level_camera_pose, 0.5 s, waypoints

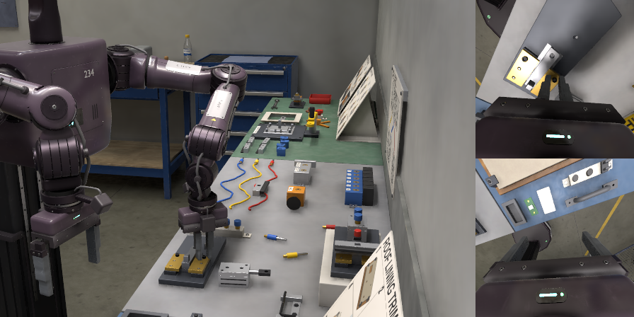R -289 483 864, 0 100 0, -43 0 -90, 110. L -86 646 1238, 0 100 0, 93 0 37, 15. Base. Camera 694, 0 31 95, 100 1 0
R428621466500600500457500410110 L479661560500600500593500537015 B500500500

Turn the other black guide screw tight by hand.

L479661560500600500591500541000
